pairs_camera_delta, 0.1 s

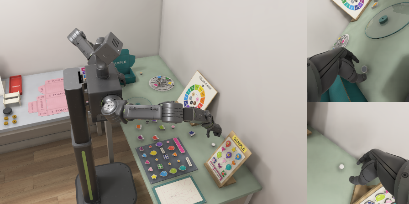R 348 196 1586, -4 77 63, 97 -13 23, 26, tips 13 12 104, 13 66 105, 5 36 63, -8 33 56, -18 33 50. L -248 -128 2069, -5 77 64, -100 -4 -3, 26, tips 13 -13 104, 13 -66 106, 5 -36 63, -8 -34 55, -18 -33 50. Base. Camera 1265, 5 -77 -64

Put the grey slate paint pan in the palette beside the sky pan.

R: position x=+0 y=+0 z=+0 rotation rx=+0.0 ry=+0.0 rz=+0.0 grip=+1 thumb thumb_x=+0 thumb_y=+0 thumb_z=+0 index index_x=+0 index_y=+0 index_z=+0 middle middle_x=+1 middle_y=+0 middle_z=+0 ring ring_x=+0 ring_y=+0 ring_z=+0 little little_x=+0 little_y=+0 little_z=+0 | L: position x=+0 y=+14 z=+10 rotation rx=+0.0 ry=-0.3 rz=-0.2 grip=-7 thumb thumb_x=+0 thumb_y=-5 thumb_z=+0 index index_x=+0 index_y=+6 index_z=+0 middle middle_x=+0 middle_y=+0 middle_z=+0 little little_x=+0 little_y=+0 little_z=+0 | base forward=+0 left=+0 turn_left=+0.0
